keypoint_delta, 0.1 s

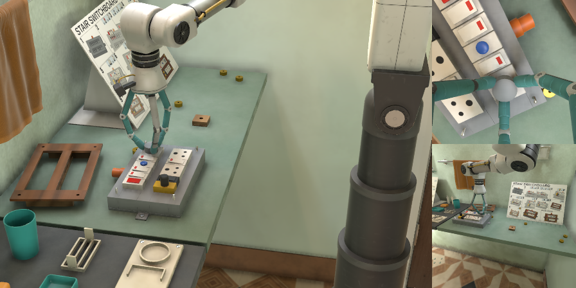R -152 718 1262, 0 100 0, -35 0 94, 24, tips 0 -18 197, 16 10 198, -17 10 198. Base. Camera 779, 0 49 87, 100 1 0

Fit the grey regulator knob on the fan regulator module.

R500509500499500505502500496t500525491i463478481m539479481 B500500500
